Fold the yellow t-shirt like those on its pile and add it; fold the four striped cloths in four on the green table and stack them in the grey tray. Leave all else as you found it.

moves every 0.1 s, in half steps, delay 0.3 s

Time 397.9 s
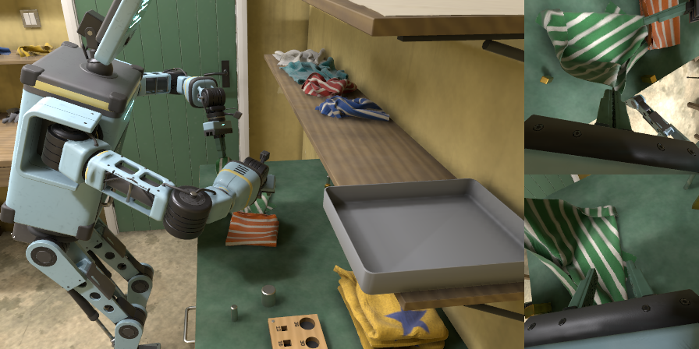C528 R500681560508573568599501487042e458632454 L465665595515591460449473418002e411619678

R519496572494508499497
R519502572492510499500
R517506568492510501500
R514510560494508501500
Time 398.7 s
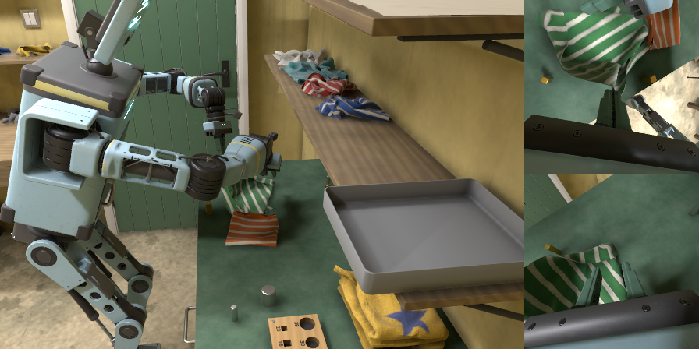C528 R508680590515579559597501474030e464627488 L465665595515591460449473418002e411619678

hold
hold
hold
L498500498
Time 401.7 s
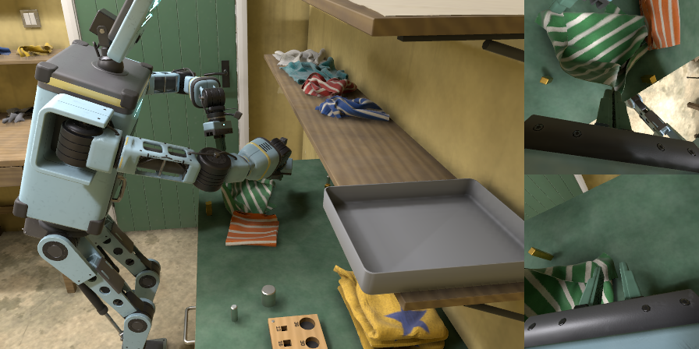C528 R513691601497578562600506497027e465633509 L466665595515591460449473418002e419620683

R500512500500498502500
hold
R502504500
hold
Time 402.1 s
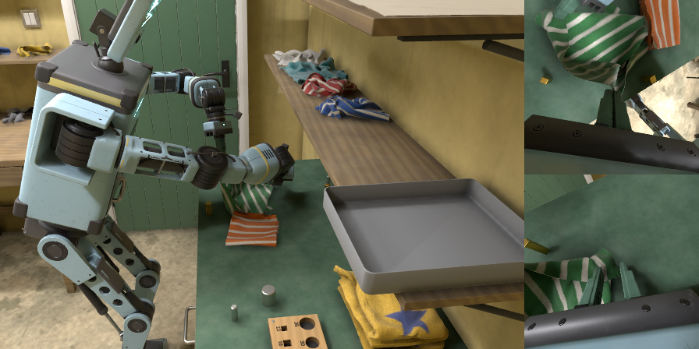C528 R513696602491577564600509503027e462635516 L466665595515591460449473418002e419620683

R500500500
hold
hold
hold
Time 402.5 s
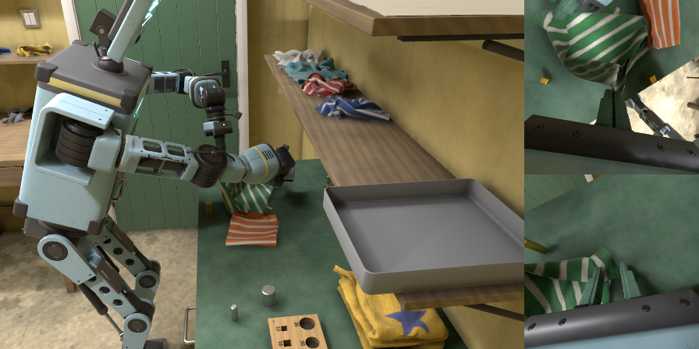C528 R513696602491577564600509503027e461635518 L466665595515591460449473418002e419620683

hold
R500504500
R500506500
R500506500
R500506500
R500506500
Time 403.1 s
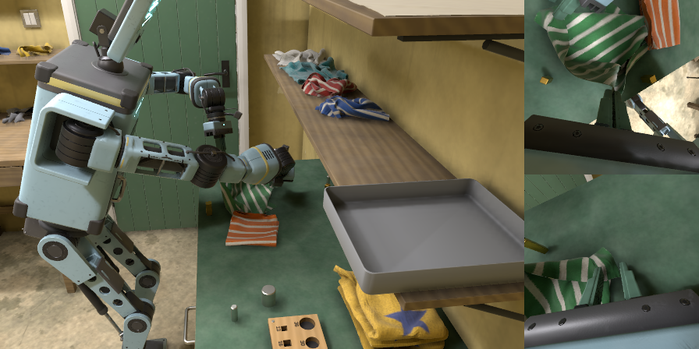C528 R513697601491577564600509503027e461635518 L465665595515591460449473418002e419620683

R500506500
R500506500
R500506500
hold
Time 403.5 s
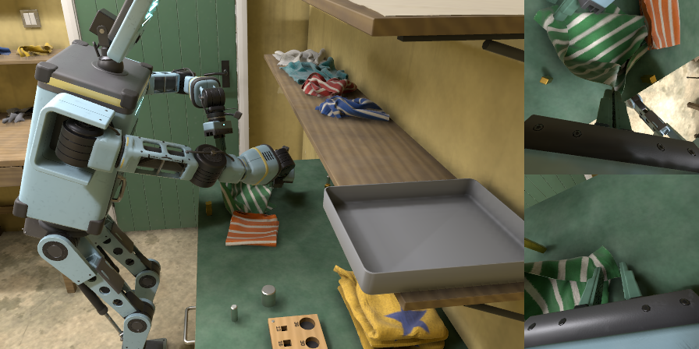C528 R513698602491576564600509503027e461635519 L465665595515591460449473418002e419620683

hold
R500506500500500500495
hold
hold
hold
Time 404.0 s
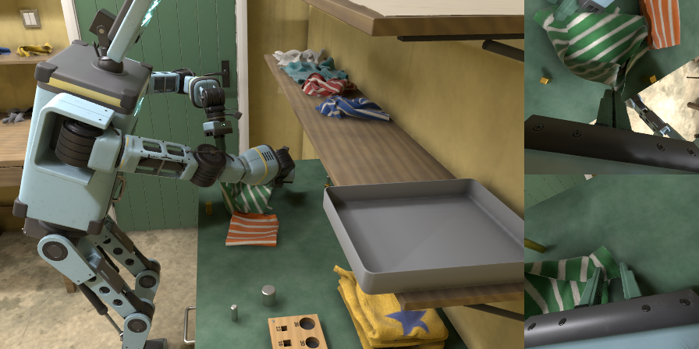C528 R513698602491576564600509503027e461635519 L465665594515591460449473418002e419620683

R502506500500500498496
hold
hold
hold
R500506500498500500495
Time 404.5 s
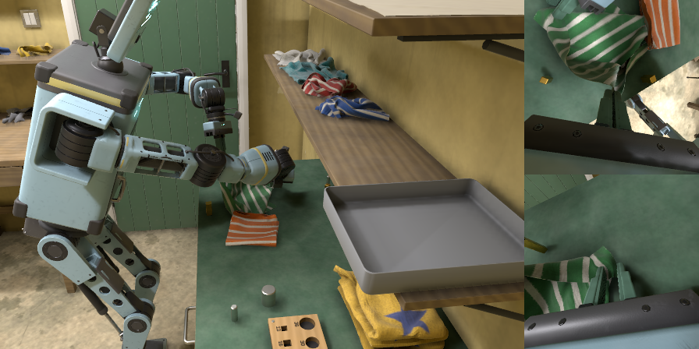C528 R513698602491576564600509504019e461635519 L465665594515591460449473418002e419620683

hold
R502508498
R502506498
R502506498500500500496
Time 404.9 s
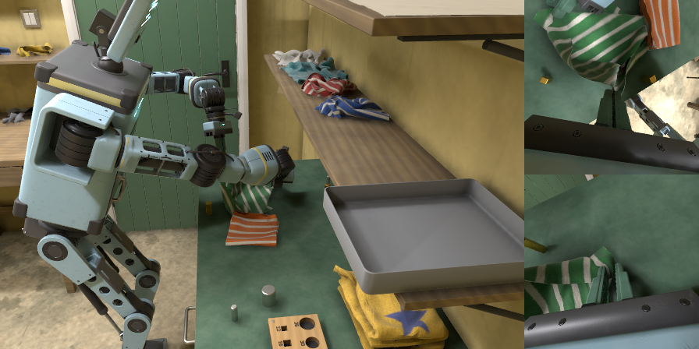C528 R513698602491576564600509504014e461635519 L465665594515591460449473418002e419620683

hold
R502506498498502498497
hold
R502506498498500500503
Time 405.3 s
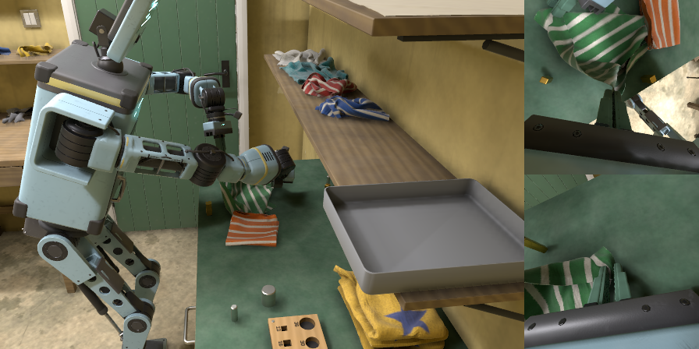C528 R513698602490576565599510504010e460635520 L465665594515591460449473418002e419620683

hold
R502508498500500500495
hold
R500506498
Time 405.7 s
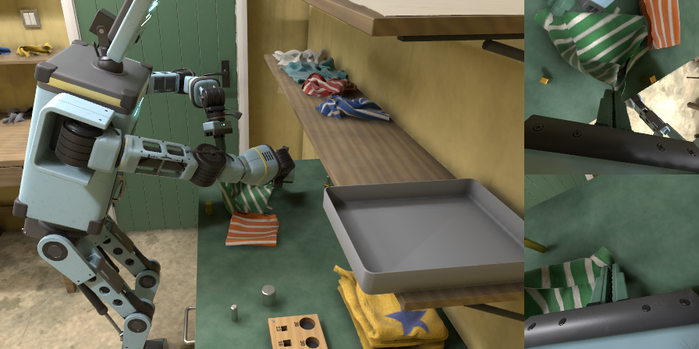C528 R513698602490576564599509504005e461635519 L465665594515591460449473418002e419620683

hold
hold
hold
R500502500
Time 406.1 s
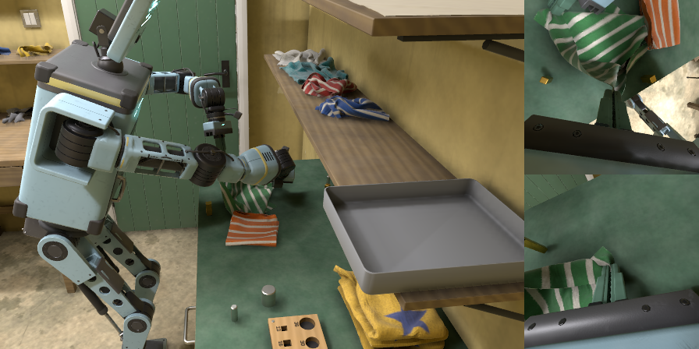C528 R513698602490576565599509504002e460635520 L465665595515591460449473418002e419620683

R500504498
R500502498
hold
R500500498
hold
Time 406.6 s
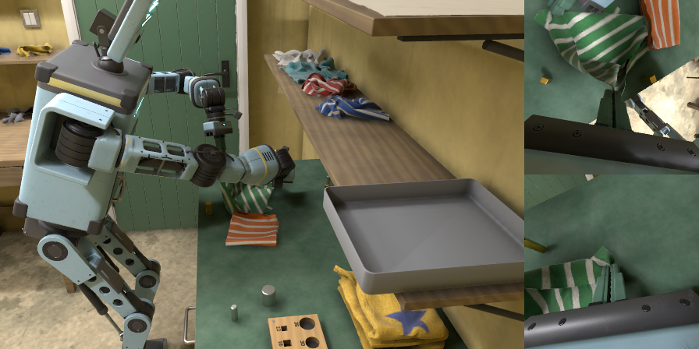C528 R513698602490576564599509504002e461635519 L465665595515591460449473418002e419620683

hold
R500500500
hold
hold
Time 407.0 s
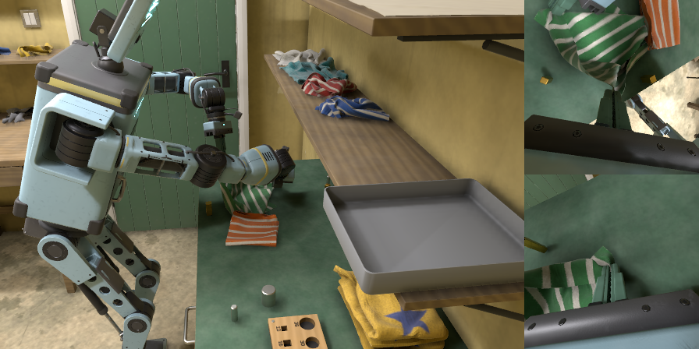C528 R513698601491576564600509504002e461635518 L465665595515591460449473418002e419620683

R500494500498502498500
R500486500498506498500
R500480500500510498500
R498474500500512496500
R496468500498514496500
R494462499496516496500
